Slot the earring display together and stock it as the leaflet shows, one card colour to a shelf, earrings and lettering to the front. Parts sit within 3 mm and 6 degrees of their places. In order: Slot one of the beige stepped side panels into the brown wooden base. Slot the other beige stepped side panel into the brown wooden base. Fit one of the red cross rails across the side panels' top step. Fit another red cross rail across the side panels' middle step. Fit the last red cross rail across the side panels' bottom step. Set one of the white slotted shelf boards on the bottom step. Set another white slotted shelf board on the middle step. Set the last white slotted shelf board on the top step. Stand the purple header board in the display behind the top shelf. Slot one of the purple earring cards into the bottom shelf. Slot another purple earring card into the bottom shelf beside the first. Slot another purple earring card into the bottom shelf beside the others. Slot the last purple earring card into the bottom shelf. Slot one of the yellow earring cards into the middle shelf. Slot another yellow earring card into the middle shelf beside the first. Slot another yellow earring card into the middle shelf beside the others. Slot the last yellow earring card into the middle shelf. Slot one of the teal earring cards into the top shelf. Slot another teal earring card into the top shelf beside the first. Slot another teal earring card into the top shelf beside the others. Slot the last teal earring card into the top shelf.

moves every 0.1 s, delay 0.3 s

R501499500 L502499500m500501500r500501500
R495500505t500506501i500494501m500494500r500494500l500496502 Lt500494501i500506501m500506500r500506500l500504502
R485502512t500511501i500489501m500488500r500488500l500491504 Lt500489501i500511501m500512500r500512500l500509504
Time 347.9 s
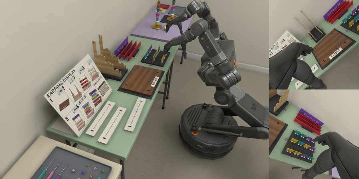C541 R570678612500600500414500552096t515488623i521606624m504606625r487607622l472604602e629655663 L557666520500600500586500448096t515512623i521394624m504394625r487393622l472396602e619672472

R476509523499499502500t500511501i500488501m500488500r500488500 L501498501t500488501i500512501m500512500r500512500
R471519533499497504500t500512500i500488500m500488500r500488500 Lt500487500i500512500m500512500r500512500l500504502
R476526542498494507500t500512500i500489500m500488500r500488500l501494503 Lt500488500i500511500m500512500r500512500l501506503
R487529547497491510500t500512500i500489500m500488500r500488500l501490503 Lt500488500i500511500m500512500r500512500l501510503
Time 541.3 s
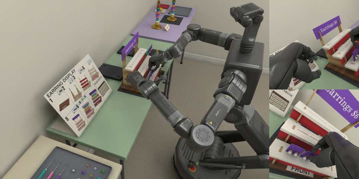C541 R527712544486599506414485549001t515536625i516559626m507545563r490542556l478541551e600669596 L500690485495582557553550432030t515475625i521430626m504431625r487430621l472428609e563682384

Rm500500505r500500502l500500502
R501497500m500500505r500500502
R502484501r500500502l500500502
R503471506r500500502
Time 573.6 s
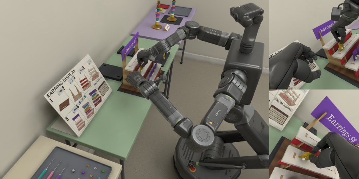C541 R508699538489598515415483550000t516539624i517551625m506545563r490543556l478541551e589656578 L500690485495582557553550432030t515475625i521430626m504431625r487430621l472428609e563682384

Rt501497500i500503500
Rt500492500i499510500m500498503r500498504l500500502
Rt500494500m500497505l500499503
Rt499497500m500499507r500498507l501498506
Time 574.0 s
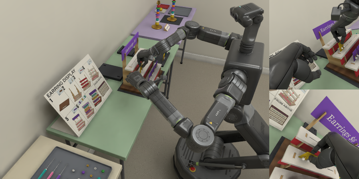C541 R508699538489598515415483550000t515537624i516553626m506545563r490543556l478541551e589656578 L500690485495582557553550432030t515475625i521430626m504431625r487430621l472428609e563682384

Rr500500504
R502491501m500500504r500500504l500500503
R503477503m500500502l500500502
R510472513m500500502r500500502e506488510
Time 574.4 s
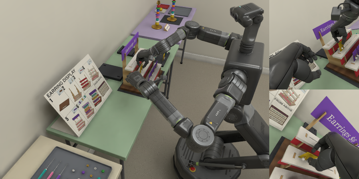C541 R508699538489598515415483550007t515530624i516562626m507542568r490541560l478540554e589656578 L500690485495582557553550432030t515475625i521430626m504431625r487430621l472428609e563682384

R522482529m500500502e515495529
R532497542m500501502r500499501l501500501
R536507549r500499501
R537511549
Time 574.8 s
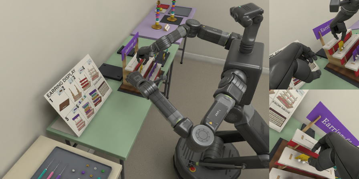C541 R509692540489598515415483550007t515531624i516563626m507543572r490541564l478539558e590653579 L500690485495582557553550432030t515475625i521430626m504431625r487430621l472428609e563682384

R536512548
R535511548
R534511550499500500500
R534511551
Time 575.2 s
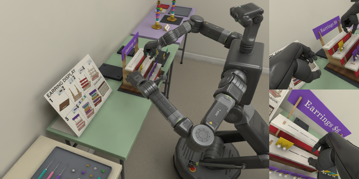C541 R522694558489598515415483550007t515531624i516563626m507543574r490540565l479539559e602654598 L500690485495582557553550432030t515475625i521430626m504431625r487430621l472428609e563682384

R533511553498500501500
R532509553
R531508553498499502500
R530508553498499502500
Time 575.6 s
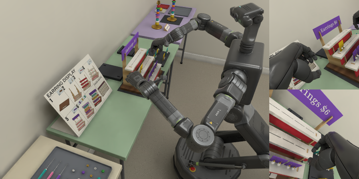C541 R535698577489598514415483550007t515531624i516563626m507543574r490540566l479539559e619658614 L500690485495582557553550432030t515475625i521430626m504431625r487430621l472428609e563682383

R529509553497499502500
R527515551497499502500
R525524548
R520536541498500501500
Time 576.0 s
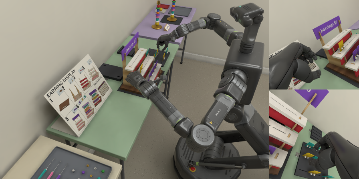C541 R547702598486598511415482549007t515531624i516563626m507543574r490540566l479539559e642662624 L500690485495582557553550432030t515475625i521430626m504431625r487430621l472428609e563682383

R513545529498500501500
R507547517
R502539508
R500526502
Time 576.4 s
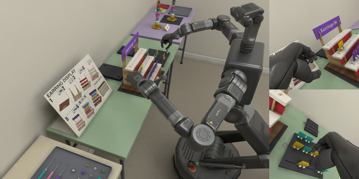C541 R556712617484598508415482549007t515531624i516563626m507543574r490540566l479539559e660667628 L501690485495582557553550432030t515475625i521430626m504431625r487430621l472428609e563682384

R499515500
R500507499
hold
hold
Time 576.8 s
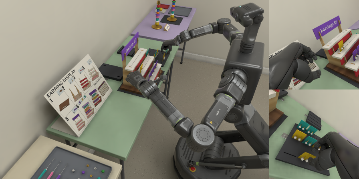C541 R558728621484598507415482549007t515531624i516563626m507543574r490540566l479539559e663672627 L500690485495582557553550432030t515475625i521430626m504431625r487430621l472428609e563682384

R501499500
hold
Rt500502501i500497500
Rt500504500i500494500
Rt500505500
Rt500505500i501494500
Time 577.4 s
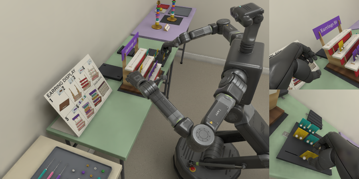C541 R558730621484598507415482549007t515531624i516563626m507543574r490540566l479539559e662673627 L500690485495582557553550432030t515475625i521430626m504431625r487430621l472428609e563682384

Rt500504500i501494500
Rt500504500i501494500
Rt500505500i501495499
Rt500505500i500499499
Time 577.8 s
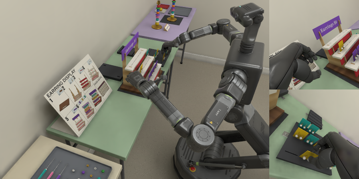C541 R558730621484598507415482549000t515536624i516557626m507544574r490540566l479539559e662673627 L500690485495582557553550432030t515475625i521430626m504431625r487430621l472428609e563682384

Rt500501500i500496499
Rt500504498i501491498
R501497500t501508496i502486495m500500497r500500497l500500497
R501486500t501511496i502486495
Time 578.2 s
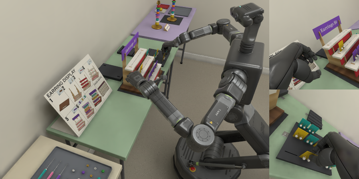C541 R558730621483598507415482549000t515540625i517554626m507544574r490540566l479539559e662673627 L500690485495582557553550432030t515475625i521430626m504431625r487430621l472428609e563682384

R500471498m500500497
R497455492m500500497r500500497l501501498
R494451483m500500497l501501498e489482500
R486457472m500500497r500500497l500501498
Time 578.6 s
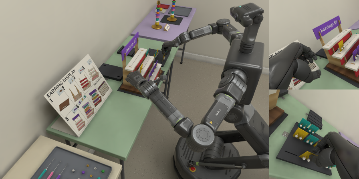C541 R558729621484598506415483549000t515540624i516552626m507544572r490540563l479540557e662673627 L500690485495582557553550432030t515475625i521430626m504431625r487430621l472428609e563683384

R480465462
R477472457m500500497r499500497l500500498
R476474456500500499500
R475476454t502511496m500500497r500501498l500501498
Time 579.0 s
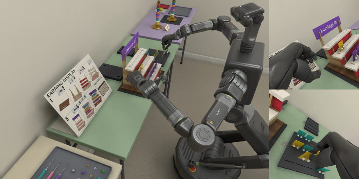C541 R555711615483598507415482549000t515540624i516552626m507544568r491540560l479541554e659667627 L501689485495582557553550432030t515475625i521430626m504431625r487430621l472428609e563682384

R474477454
R473480454e453485482
R472482454499499500500m500501499r499501499l500500499
R471485453
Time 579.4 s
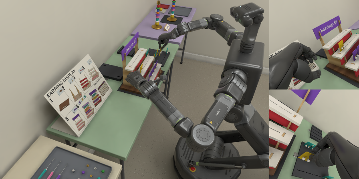C541 R545701598484599507415483549000t515540624i516552626m507544565r490540558l478541552e642663625 L500690485495582557553550432030t515475625i521430626m504431625r487430621l472428609e563682384

R471487453
R470490454r500502499
R469491454500500500500
R469494455
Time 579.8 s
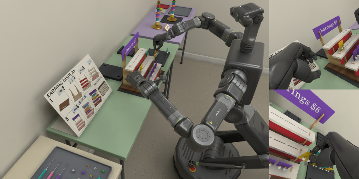C541 R534694579485599506414484549000t515540624i516552626m507545563r490542556l478542551e623658616 L500690485495582557553550432030t515475625i521430626m504431625r487430621l472428609e563682384

R470497457
R476504466
R483509476
R492510488
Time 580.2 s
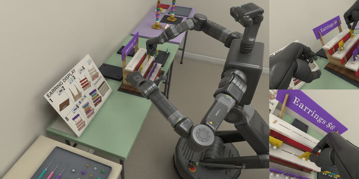C541 R522691563485599506414484549000t515540624i516552626m507545563r490543556l478542551e606655602 L500690485495582557553550432030t515475625i521430626m504431625r487430621l472428609e563682383

R498507496
R501503501
hold
hold
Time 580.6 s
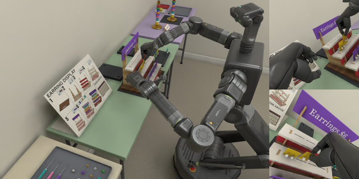C541 R513694550485599506414484549000t515540624i516552626m507545563r490543556l478541551e598655592 L500690485495582557553550432030t515475625i521430626m504431625r487430621l472428609e563682383

hold
R502502501499501499500
R503506502
R502508502499501499500
R501508501
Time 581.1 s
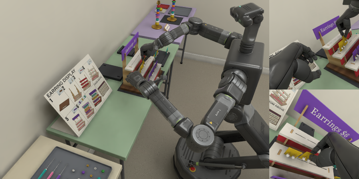C541 R513695550485599506414484549000t515540624i516552626m507545563r490543556l478541551e597656592 L500690485495582557553550432030t515475625i521430626m504431625r487430621l472428609e563682383

R501505500
hold
hold
hold
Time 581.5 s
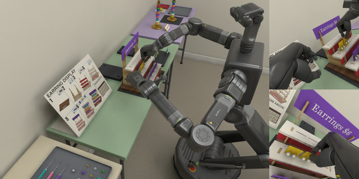C541 R513698550487599505415486550000t515540624i516552626m507545563r490543556l478541551e597657593 L500690485495582557553550432030t515475625i521430626m504431625r487430621l472428609e563682383

Rt501505498i501494498
Rt500501500i500499500
Rt500499500i500501500
Rt500499500i500502500
Rt500498500i500502500
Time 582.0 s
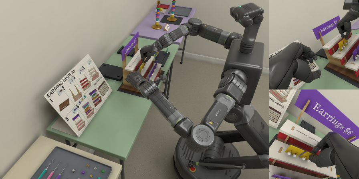C541 R513699550487599505415486550000t515540624i516552626m507545563r490543556l478541551e597658593 L500690485495582557553550432030t515475625i521430626m504431625r487430621l472428609e563682383

Rt500497500i499503500
Rt501491500i499509500m500500502r500498504l500499503
Rt501493500m500499507r500499503
Rm500500505r500498507l501498506
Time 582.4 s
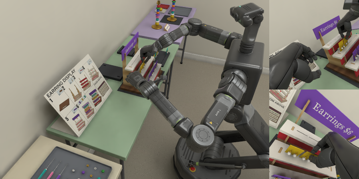C541 R513699550487599505415486550000t514538624i516555626m507545563r490543556l478541551e597658593 L500690485495582557553550432030t515475625i521430626m504431625r487430621l472428609e563682383

Rm500500503r500500504
Rm500500502r500500504l500500503
Rr500500502l500500502
R502491501m499500502r500500502
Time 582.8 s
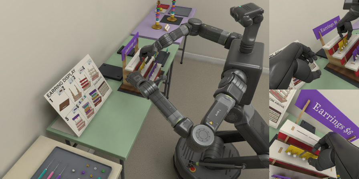C541 R513699550487599505415486550008t515531624i515563626m507544569r490541561l478540556e597658593 L500690485495582557553550432030t515475625i521430626m504431625r487430621l472428609e563682383

R502476502m499500502
R508470512m500500502r500499501l501500501
R519478527m500500502r500499501
R528495541m500500502
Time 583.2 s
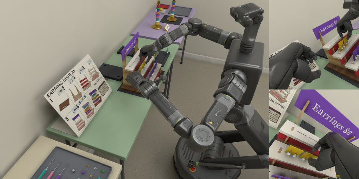C541 R513697550487599505415486550008t515530624i515563626m506544571r490541564l478539558e597657593 L500690485495582557553550432030t515475625i521430626m504431625r487430621l472428609e563682383

R531510548500500501500m500500502
R532519549r500500501
R531522547
R531522547501500500500
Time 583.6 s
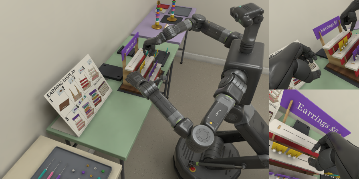C541 R520691562486599505415485550008t515530624i515563626m506544573r490541565l479539559e604654600 L500690485495582557553550432030t515475625i521430626m504431625r487430621l472428609e563682383

R532522548
R531523549
R529523550500500501500
R521526550
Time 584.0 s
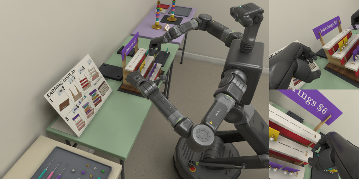C541 R532700581485599506415484550008t515530624i515563626m506544574r490541566l479539559e620659615 L500690485495582557553550432030t515475625i521430626m504431625r487430621l472428609e563682383

R510529549501499501500
R498533547
R488535543
R486534533
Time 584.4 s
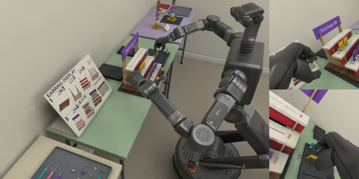C541 R542710600484599506415484550008t515530624i515563626m506544574r490541566l479539559e638665624 L500690485495582557553550432030t515475625i521430626m504431625r487430621l472428609e563682383

R490531518
R496524506
R499515500
R501507500
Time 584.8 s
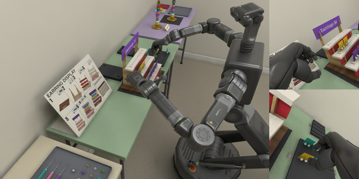C541 R537724615484599506414483549008t515530624i515563626m506544574r490541566l479539559e642671625 L500690485495582557553550432030t515475625i521430626m504431625r487430621l472428609e563682383

R501502500500500501500
hold
hold
hold
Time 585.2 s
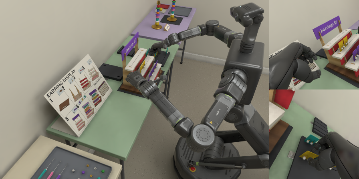C541 R537730616484599507414483549008t515530624i515563626m506544574r490541566l479539559e641674624 L500690485495582557553550432030t515475625i521430626m504431625r487430621l472428609e563682383

Rt500502500i500495499
Rt500505500i501493499
hold
Rt500504500i501496500
Rt500504500i500497500
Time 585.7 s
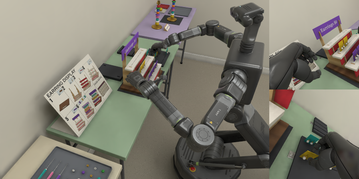C541 R537730616484598507414483549006t515531624i516561626m506544574r490541566l479539559e641674624 L500690485495582557553550432030t515475625i521430626m504431625r487430621l472428609e563682384

Rt500504500i500496500
Rt499504500i500496500
Rt499504500i500496500
Rt500504500i500501500
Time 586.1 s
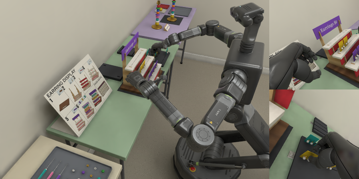C541 R537730616484598507414483549000t515537624i516555625m506544574r490541566l479539559e641674624 L500690485495582557553550432030t515475625i521430626m504431625r487430621l472428609e563682384

R501499500t500502499i500497499
Rt501506498i502492497m500500498r500500498l500500499
Rt501509496i502487495m500500497r500500497l500500497
R501496500t501510496m500500497
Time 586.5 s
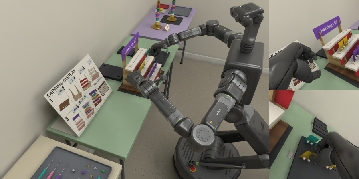C541 R537730616484598507414483549000t515540625i516555626m506544574r490541566l479539559e641674624 L500690485495582557553550432030t515475625i521430626m504431625r487430621l472428609e563682383

R501484499t501510496i502488496m500500497r500500497l501500497
R501469499i502489496m500500497r500500497
R499452496m500500497l501501498
R497448491m500500497r500500497l500501498
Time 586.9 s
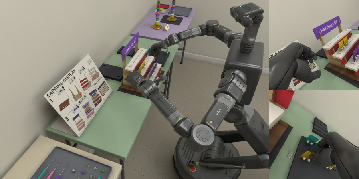C541 R537729616484599506414483549000t515540624i516553625m506544571r490540563l479539557e641674624 L500690485495582557553550432030t515475625i521430626m504431625r487430621l472428609e563682383

R491447480
R487453471m500500497r500501497l500500498
R482459462
R481465458500500499500m500500497r500501498l500501498
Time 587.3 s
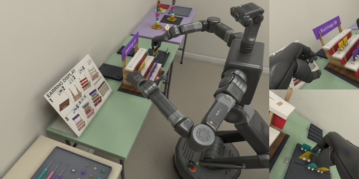C541 R535712614483598507415482549000t515540624i517552625m506544567r490540560l479540554e641668624 L501689485495582557553550432030t515475625i521430626m504431625r487430621l472428609e563682383

R479468454e463479481
R480471453
R481477451t502511497m500501499r499501499l500501499
R483484448
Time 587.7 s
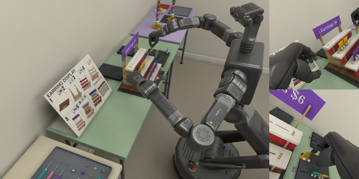C541 R528696599484599506414483549000t515540624i517552625m506544564r490541557l479541552e630661620 L500690485495582557553550432030t515475625i521430626m504431625r487430621l472428609e563682384

R486494446
R490503446
R494512456500500499500
R497516468
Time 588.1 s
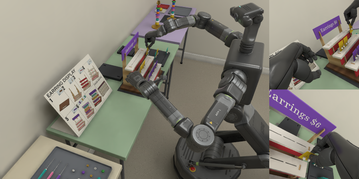C541 R520688579485599507414483549000t515540624i517552625m506545563r490542556l478542551e616654611 L500690485495582557553550432030t515475625i521430626m504431625r487430621l472428609e563682383

R500514483499500500500
R501509494
R502504500
hold
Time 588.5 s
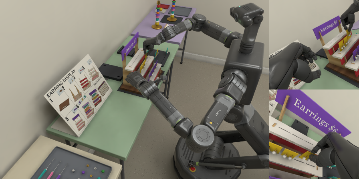C541 R518693562486599507414484549000t515541624i517552625m506545563r490542556l478542551e605654602 L500690485495582557553550432030t515475625i521430626m504431625r487430621l472428609e563682383

hold
hold
R501503501499501499500
R501507501499502498500
R501510501
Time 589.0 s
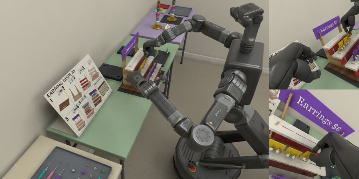C541 R518695561485599506414484549000t515541624i517552625m506545563r490542556l478542551e605656601 L500690485495582557553550432030t515475625i521430626m504431625r487430621l472428609e563682384

R501509501
hold
hold
hold
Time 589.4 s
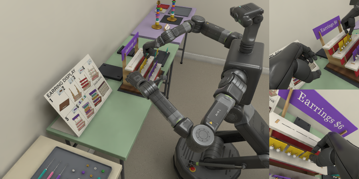C541 R518698562487599505415486550000t515541624i517552625m506545563r490542556l478542551e604657601 L500690485495582557553550432030t515475625i521430626m504431625r487430621l472428609e563682383

Rt502508497i501492497
Rt501503499i501497499
Rt500499500i500501500
Rt500499500i500501500
Rt500498500i500501500
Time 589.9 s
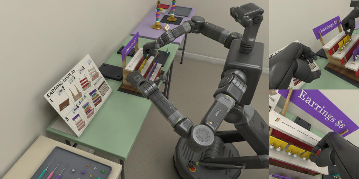C541 R518699562487599505415486550000t515541624i516553626m506545563r490542556l478542551e604658601 L500690485495582557553550432030t515475625i521430626m504431625r487430621l472428609e563682383

Rt500498500i500502500
Rt500494500i499506500m500500502r500499501l500499501
Rt500492500i498508500m500501504r500497503
Ri499507500m500499506r500499506l501498505
Rm500497506r500499505l501499503
Rm500498505l501499506
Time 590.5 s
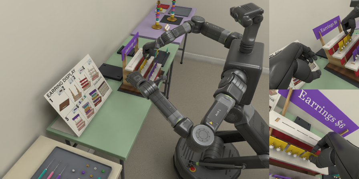C541 R518699562487599505415486551000t515537624i517556626m506545563r490542556l478542551e604657601 L500690485495582557553550432030t515475625i521430626m504431625r487430621l472428609e563682383

Rm500499504r500500502
R501497501r500500502l500499504
R502485502m500500502r500500502
R504473506m500501502r500500502
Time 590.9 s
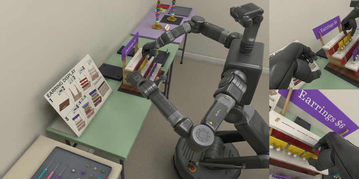C541 R518699562487599505415486551007t515530624i516563626m507543571r490540562l479540556e604657601 L500690485495582557553550432030t515475625i521430626m504431625r487430621l472428609e563682383

R512476522500500500500r500500502
R521490539
R526504551
R527510553
